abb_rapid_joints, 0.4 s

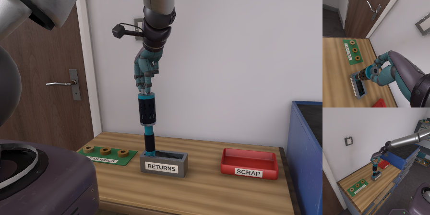R joints 43 42 48 95 -6 28 -46, 594 13 293, -1 -2 -100, 76 66 -2, 24, tips 15 27 124, 25 65 125, 6 67 124, -10 43 56, -22 42 51. Torso joints 786. Base. Camera -117 -279 466, 90 31 -30, 31 -95 -5
MoveAbsJ [42.6,41.7,48.2,95.4,-6.4,28.5,-45.8], vmax, fine, tool0;
g_MoveTo 23.8;
Set_thumb [15.2,27.0,124.0];
Set_index [24.6,64.7,125.4];
Set_middle [5.9,66.8,124.4];
Set_ring [-10.1,43.3,55.6];
Set_little [-21.9,41.5,51.1];
Set_torso [785.9];
Set_base [0.0,0.0,0.0];

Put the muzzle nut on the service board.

MoveAbsJ [39.9,63.3,62.1,67.8,-16.1,75.5,-91.9], vmax, fine, tool0;
g_MoveTo 8.8;
Set_thumb [15.7,41.6,120.2];
Set_index [23.0,56.3,123.2];
Set_middle [6.0,60.9,122.6];
Set_ring [-10.2,43.6,55.4];
Set_little [-21.5,41.5,51.1];
Set_base [-0.2,0.0,0.0];
